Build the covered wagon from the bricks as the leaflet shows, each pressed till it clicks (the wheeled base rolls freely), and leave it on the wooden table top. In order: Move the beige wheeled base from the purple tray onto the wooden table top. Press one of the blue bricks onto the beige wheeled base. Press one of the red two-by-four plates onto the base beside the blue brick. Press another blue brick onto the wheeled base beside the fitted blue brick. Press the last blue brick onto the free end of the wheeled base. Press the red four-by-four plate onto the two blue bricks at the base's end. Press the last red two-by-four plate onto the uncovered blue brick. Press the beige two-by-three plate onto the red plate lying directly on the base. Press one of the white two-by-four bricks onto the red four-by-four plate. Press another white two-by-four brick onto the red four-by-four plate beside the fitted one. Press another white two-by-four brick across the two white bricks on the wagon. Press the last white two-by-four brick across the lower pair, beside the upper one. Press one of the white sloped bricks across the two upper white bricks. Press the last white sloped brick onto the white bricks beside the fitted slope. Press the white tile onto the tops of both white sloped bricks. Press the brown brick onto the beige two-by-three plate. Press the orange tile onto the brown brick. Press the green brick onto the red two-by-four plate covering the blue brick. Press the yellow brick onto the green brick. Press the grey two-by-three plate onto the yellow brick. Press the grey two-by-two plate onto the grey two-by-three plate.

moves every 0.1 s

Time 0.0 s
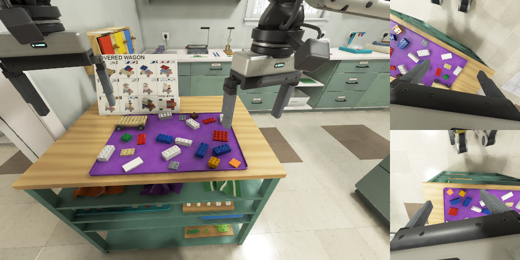C538 R529545314500600500405500470110e597503295 L441539318500600500405500470110e399495260 E482538

hold
R500498500 L500498500
R500493500e500493500 L500493500e500493500
R500486500e500485500 L500486500e500485500
R500479500e500479500 L500479500e500479500
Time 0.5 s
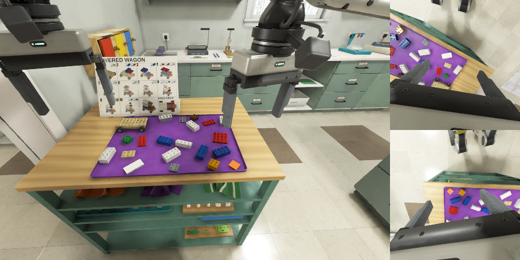C538 R529545314500600500405500470110e597504295 L441538318500600500405500470110e399496260 E482538

R500475500e499477500 L500475500e501477500
R500473500e499477500 L500473500e501477500
R500476500e500478500 L500476500e500478500
R500478500e500478500 L500478500e500478500
R500480500e500479500 L500480500e500479500
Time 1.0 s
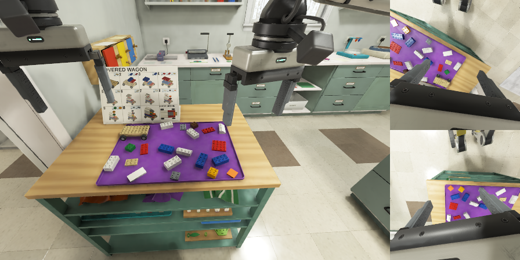C538 R529543314500600500405500470110e597503295 L441537318500600500405500470110e400496260 E482538

R500480500e500480500 L500480500e500479500
R500479500e500479500 L500479500e500479500
R500479500e500479500 L500479500e500479500
R500480500e500479500 L500480500e500480500
R500481500e500480500 L500481500e500480500
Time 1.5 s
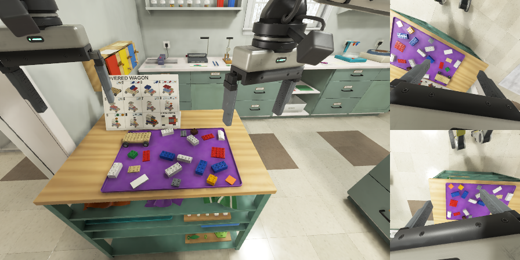C538 R529543314500600500405500470110e597503295 L441537318500600500405500470110e400496260 E482538

R500482500e500481500 L500483500e499481500
R500487500e501482501 L500487500e498482500
R500494500 L500493500
hold
hold
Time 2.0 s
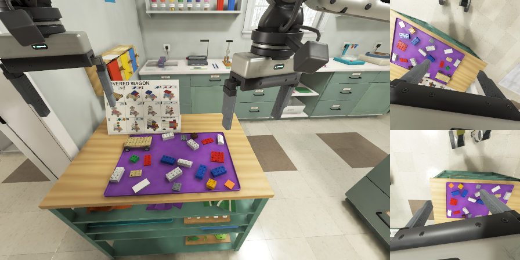C538 R529546314500600500405500470110e597503295 L441539318500600500405500470110e399495260 E482538

hold
L500499500
hold
B500500506
B500500518
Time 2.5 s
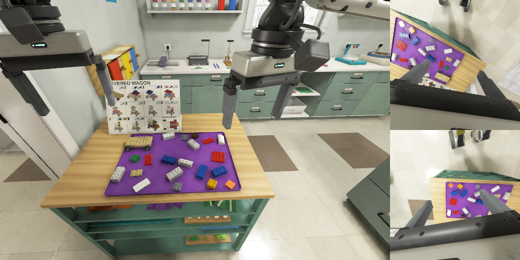C538 R529545314500600500405500470110e598503294 L441539318500600500405500470110e399495260 E482538

B500500533
L498500499 B500500547
R498499500 B500500558
B500500567
R499500500 B500500572
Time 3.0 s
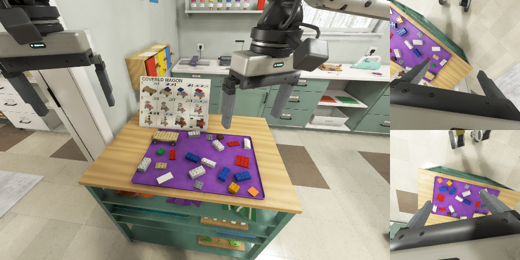C538 R528545314500600500405500470110e597503295 L440539317500600500405500470110e399495259 E482538

B500500573
B500500571
B500500566
B500500557
B500500546
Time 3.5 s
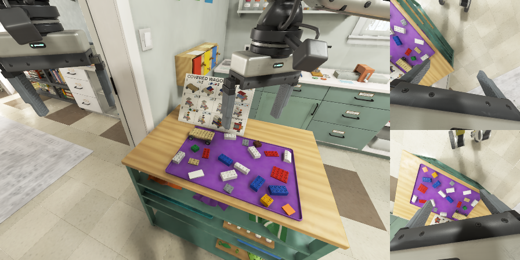C538 R529545314500600500405500470110e598503294 L440539317500600500405500470110e400495261 E482538

R501500500 B500500533
B500500518
L501500501 B504500505
R502500500 B514500501
R501500501 B528500503
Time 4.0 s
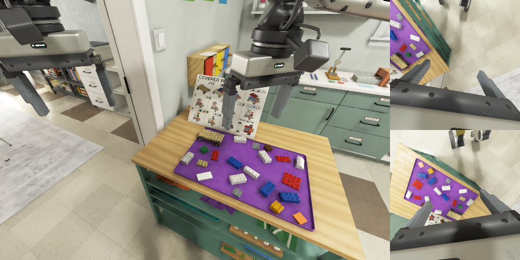C538 R529545315500600500405500470110e597503296 L441538318500600500405500470110e399495261 E482538

B542500506
B553500508
B559501509
B560501509
L500500500 B556501509
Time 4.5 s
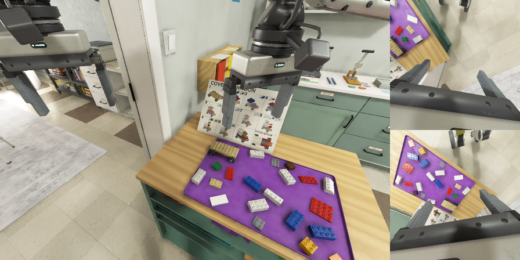C538 R529545314500600500405500470110e597503295 L441539318500600500405500470110e399495260 E482538

B549500508
B537500506
B523500503
hold
hold
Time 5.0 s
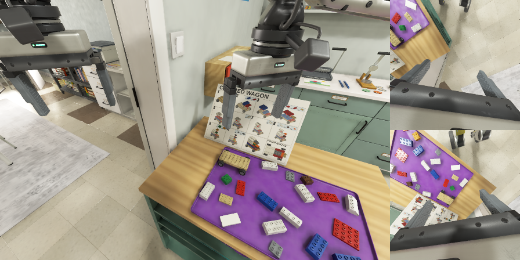C538 R529545314500600500405500470110e597503295 L441539318500600500405500470110e399495260 E482538

hold
hold
hold
hold
hold
E498501
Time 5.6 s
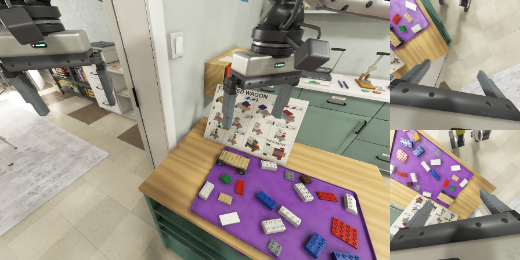C538 R529545314500600500405500470110e597503295 L441539318500600500405500470110e399495260 E482538

E488509
E478517
E476519
hold
hold
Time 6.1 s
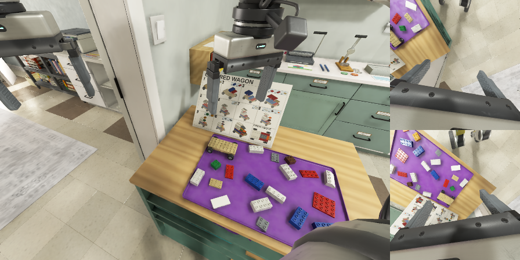C542 R521543317500600500407500462110e591501304 L433537313500600500408500462110e397494252 E477542

hold
hold
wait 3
R501506507500506500466 L493500491
R503512515500513500500 L485500481
R503517518500517500500 L477500472
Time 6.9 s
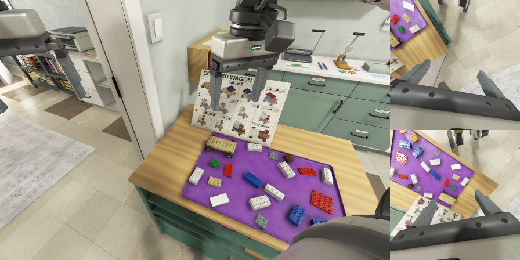C543 R521546321500600500405500470076e591502305 L429537309500600500408500461110e393494247 E476542

R503519517500518500500 L472500466
R503521516500519500500 L470500462
R503522516500520500500 L469500461e478508459
R504522516500520500500 L469500462e481509459
R503522515501519500500 L469500462e484512460
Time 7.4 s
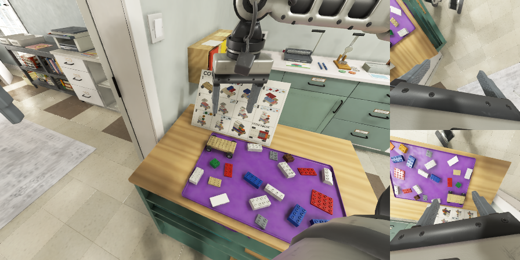C543 R523557330500600499400500505076e591507307 L413537290500600501408501461110e380499227 E476542

R503522515501519500500 L470500463
R503521516500520500500 L472500466
R503521516500520500500e498503503 L478500473
R503522516500519500500e497502503 L485499482
R503522516500519500500 L493499491
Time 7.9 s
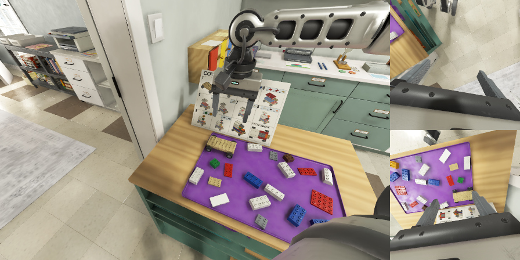C543 R525569338500600500408500540076e591510309 L400537274500600501408501461110e375506211 E476542

R503522515500519500500 L498500497
R503521515501519500500
R503521516501520500500
R503522516500520500500
R504522516500519500500
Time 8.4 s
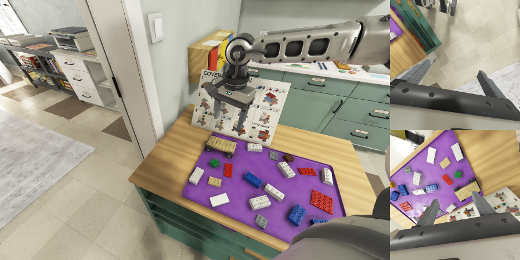C543 R526580346500600500429500571076e588513312 L399537273500600500408500461110e375507210 E476542

R503521515500519500500
R503521515501519500500
R503522516501520500500
R503522516500520500500
R503522515500519500500
